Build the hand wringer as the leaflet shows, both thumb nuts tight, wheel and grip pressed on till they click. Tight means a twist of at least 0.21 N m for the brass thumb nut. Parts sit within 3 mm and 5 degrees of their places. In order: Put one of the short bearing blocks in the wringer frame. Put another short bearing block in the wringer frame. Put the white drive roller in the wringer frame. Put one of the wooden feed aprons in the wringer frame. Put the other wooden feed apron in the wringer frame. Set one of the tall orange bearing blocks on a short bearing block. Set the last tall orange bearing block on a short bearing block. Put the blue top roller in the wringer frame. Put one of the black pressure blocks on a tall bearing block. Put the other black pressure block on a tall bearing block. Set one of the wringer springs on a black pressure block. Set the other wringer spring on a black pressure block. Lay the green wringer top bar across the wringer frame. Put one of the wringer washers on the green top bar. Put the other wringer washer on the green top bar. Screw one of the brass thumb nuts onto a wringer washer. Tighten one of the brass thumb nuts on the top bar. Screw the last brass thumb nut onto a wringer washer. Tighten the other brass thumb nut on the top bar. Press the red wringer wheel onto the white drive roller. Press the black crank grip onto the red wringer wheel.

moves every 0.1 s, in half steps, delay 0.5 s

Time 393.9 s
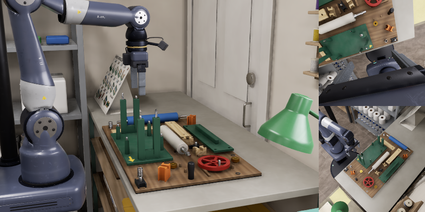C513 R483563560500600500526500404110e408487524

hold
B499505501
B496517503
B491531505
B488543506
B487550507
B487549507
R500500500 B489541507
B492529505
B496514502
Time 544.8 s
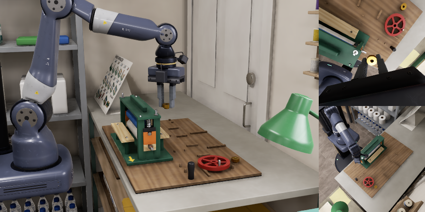C513 R505574560500600500593500463027e423491555

R497510501
hold
R498498499500500500500
R498500499
R500514500
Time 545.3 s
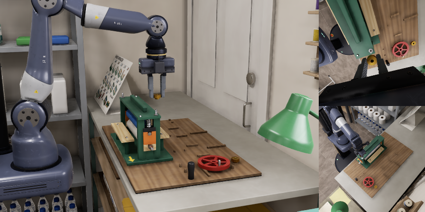C513 R498571569500600500596500527027e417489557

R500528500
R498528499
R499520497
R499514497
R498512499
R500514500
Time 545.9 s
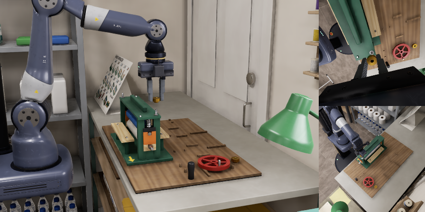C513 R497575570500600500596500529027e418489557

R500516500
R498514499
R498512499
hold
hold
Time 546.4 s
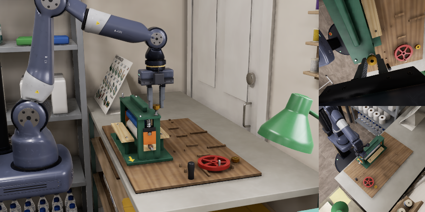C513 R497580570500600500596500529027e419489557

R498502499500546500500
R498502499500594500500
R498502499500610500500
R498502499500612500500
R498502499500612500500
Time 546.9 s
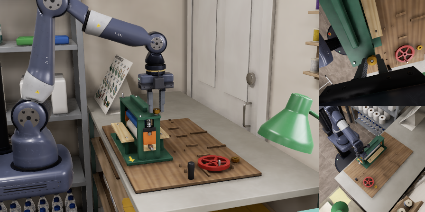C513 R497583570500600500596500529027e420490558

R498500499500612500500
R498500499502612501500
R498500499502610501500
R498500499500612500500
R498500499500612500500
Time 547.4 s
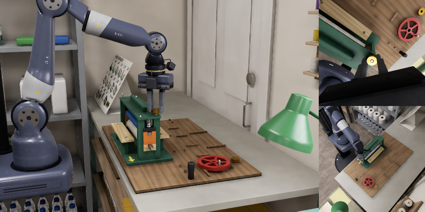C513 R497583570501600500589500455027e420490558

R497500501502610501500
R497500501500610500500
R497500501500612500500
R497500501503612499500
R497500501503610499500
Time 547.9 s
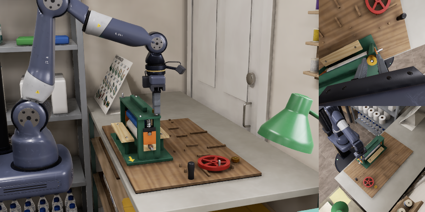C513 R497583570500600500504500400027e420490558

R497500501500610500500
R499500502500610500500
R499498502502610501500
R499498502503612499500
R499498502501610498500
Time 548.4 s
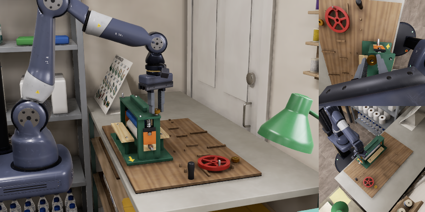C513 R497583569500600500415500447027e420490558

R499498502500610500500
R499498502500604500500
R500498500500564500500
R500498500501522498500
hold
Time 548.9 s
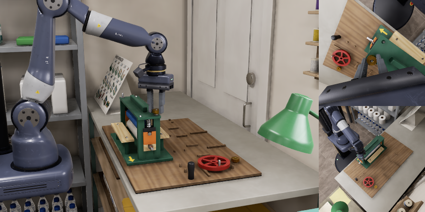C513 R497583569500600500412500548027e420490558

hold
R500498500500500500510
R500498500500500500505
hold
hold
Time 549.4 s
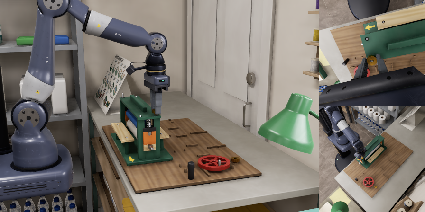C513 R497583570500600500465500593027e420490558

R498500499500492500500
R498500499500452500500
R498500499500410500500
R500500500500392500500
R500498500500390500500
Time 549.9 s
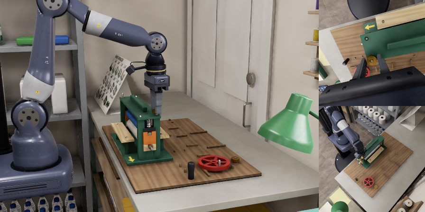C513 R497583570500600500465500594032e420490558

R499498497500390500500
R499500497500388500500
R498500499500390500500
R500500500500388500500
R500498500500388500500
